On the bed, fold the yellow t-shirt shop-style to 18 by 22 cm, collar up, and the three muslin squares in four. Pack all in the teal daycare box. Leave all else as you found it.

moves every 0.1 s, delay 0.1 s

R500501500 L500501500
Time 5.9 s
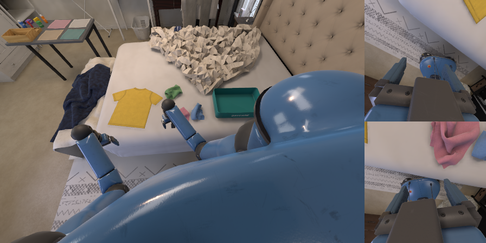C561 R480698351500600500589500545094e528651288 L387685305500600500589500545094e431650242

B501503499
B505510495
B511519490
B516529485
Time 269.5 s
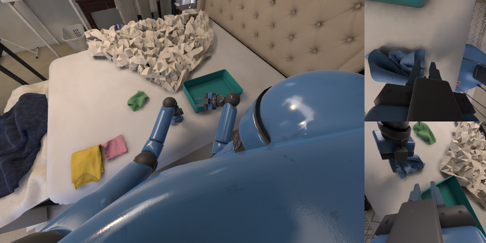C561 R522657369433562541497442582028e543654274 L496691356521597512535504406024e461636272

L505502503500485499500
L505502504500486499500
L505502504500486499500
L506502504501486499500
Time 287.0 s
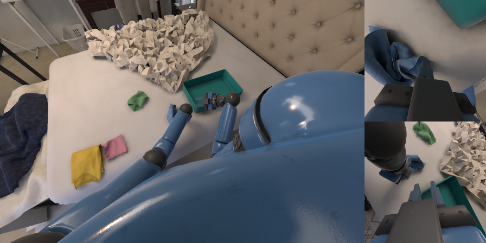C561 R522657369433562541497442582028e543654274 L501699362493596528584521449000e471632274

L501495501496495498500
L500498500496494498509
L500501500495494497500
L500502500495495497506
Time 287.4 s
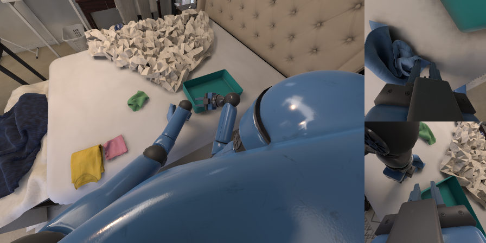C561 R522657369433562541497442582028e543654274 L501697362494598521588515455025e471629278

L499503500495495498500
L499503500496495498503
L500503500497496498500
L500503500498498499500
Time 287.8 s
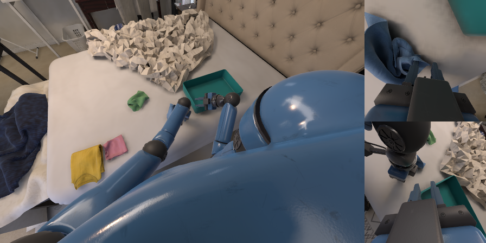C561 R522657369433562541497442582028e543654274 L500698362496599514592509461034e472625282

hold
hold
hold
L501502501
L501504502
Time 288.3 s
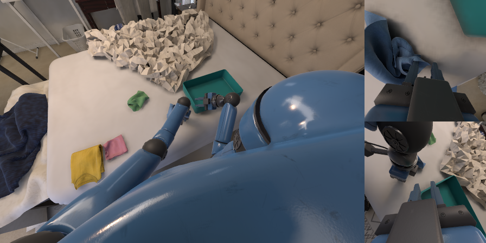C561 R522657369433562541497442582028e543654274 L500698362497599513592508462034e472624283

L501504503
L501503503
L501502502
hold
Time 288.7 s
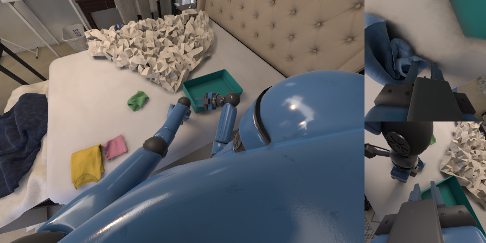C561 R522657369433562541497442582028e543654274 L501699363497599513592508462034e472622284

hold
L500502500500500500495
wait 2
L500501501
hold
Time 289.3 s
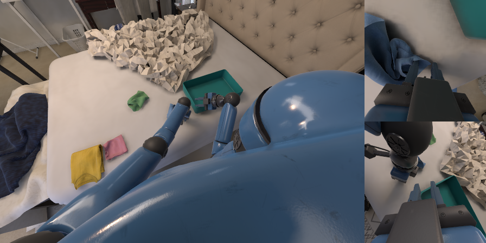C561 R522657369433562541497442582028e543654274 L501699363497599513592508462030e472622284

hold
L500502500500500500494
hold
L500501501
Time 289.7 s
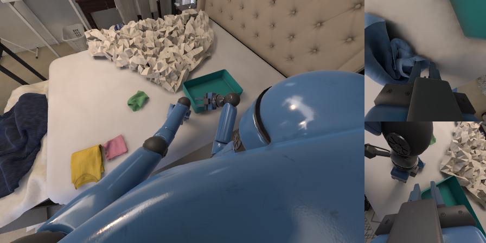C561 R522657369433562541497442582028e543654274 L501699363497599513592508462023e472622284

hold
hold
L500502501500500500497
L499502501
hold
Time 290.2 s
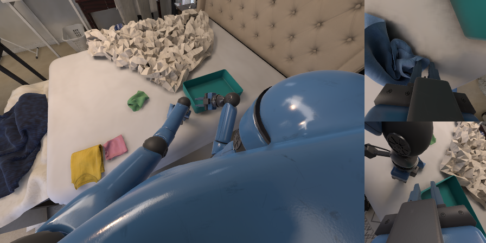C561 R522657369433562541497442582028e543654274 L501699363497599513592508462020e472622285

hold
L500501500500500500495
hold
hold
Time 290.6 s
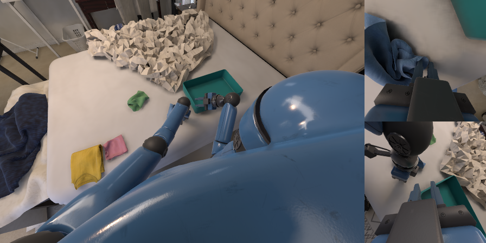C561 R522657369433562541497442582028e543654274 L500699363497599513592508462015e472622285

L499502501
L499502501500500500496
hold
L500501501500500500497
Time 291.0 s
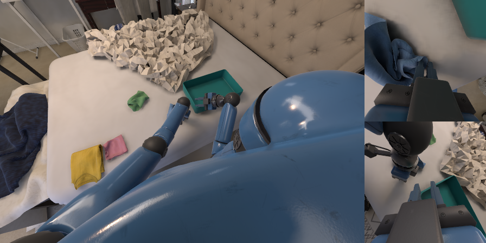C561 R522657369433562541497442582028e543654274 L500699363497599513592508462011e472622285

hold
L499501501500500500503
hold
hold
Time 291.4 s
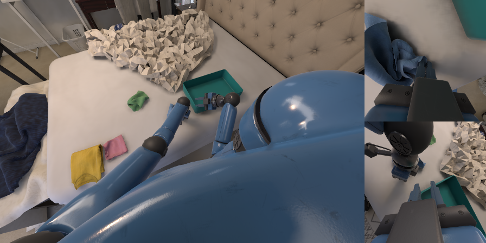C561 R522657369433562541497442582028e543654274 L500699364497599513592508462007e472622285

L500502500500500500497
hold
L500501501500500500497
hold
L500502501500500500505
